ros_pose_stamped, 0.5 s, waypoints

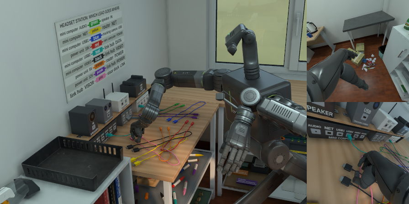R 499 -333 31, 17 2 -99, 10 -99 0, 7, tips 18 31 106, 18 63 108, 6 44 74, -10 40 66, -21 39 60. L 397 339 270, 35 -22 -91, -52 -85 0, 96, tips 15 12 123, 21 -106 124, 4 -106 125, -13 -107 122, -28 -104 102. Base. Camera 935 1231 907, -31 -87 -38, -93 35 -6
right_pose: {position: {x: 0.4990, y: -0.3326, z: 0.0313}, orientation: {x: -0.995, y: -0.051, z: -0.083, w: 0.004}}
right_gripper: {position: 0.0068}
right_thumb: {thumb_x: 0.0177, thumb_y: 0.0314, thumb_z: 0.1062}
right_index: {index_x: 0.0180, index_y: 0.0626, index_z: 0.1076}
right_middle: {middle_x: 0.0064, middle_y: 0.0436, middle_z: 0.0742}
right_ring: {ring_x: -0.0098, ring_y: 0.0401, ring_z: 0.0660}
right_little: {little_x: -0.0214, little_y: 0.0392, little_z: 0.0598}
left_pose: {position: {x: 0.3972, y: 0.3393, z: 0.2698}, orientation: {x: 0.941, y: -0.265, z: 0.200, w: 0.058}}
left_gripper: {position: 0.0960}
left_thumb: {thumb_x: 0.0151, thumb_y: 0.0120, thumb_z: 0.1231}
left_index: {index_x: 0.0211, index_y: -0.1057, index_z: 0.1242}
left_middle: {middle_x: 0.0040, middle_y: -0.1063, middle_z: 0.1253}
left_ring: {ring_x: -0.0125, ring_y: -0.1069, ring_z: 0.1216}
left_little: {little_x: -0.0281, little_y: -0.1044, little_z: 0.1022}
base: {forward: 0.0000, left: 0.0000, turn_left: 0.000}

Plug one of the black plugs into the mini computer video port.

right_pose: {position: {x: 0.5074, y: -0.3352, z: -0.0012}, orientation: {x: -0.995, y: -0.061, z: -0.084, w: 0.004}}
right_gripper: {position: 0.0070}
right_thumb: {thumb_x: 0.0181, thumb_y: 0.0311, thumb_z: 0.1065}
right_index: {index_x: 0.0179, index_y: 0.0624, index_z: 0.1075}
right_middle: {middle_x: 0.0064, middle_y: 0.0431, middle_z: 0.0744}
right_ring: {ring_x: -0.0098, ring_y: 0.0401, ring_z: 0.0654}
right_little: {little_x: -0.0212, little_y: 0.0393, little_z: 0.0599}
left_pose: {position: {x: 0.3973, y: 0.3392, z: 0.2698}, orientation: {x: 0.941, y: -0.265, z: 0.200, w: 0.058}}
left_middle: {middle_x: 0.0040, middle_y: -0.1062, middle_z: 0.1253}
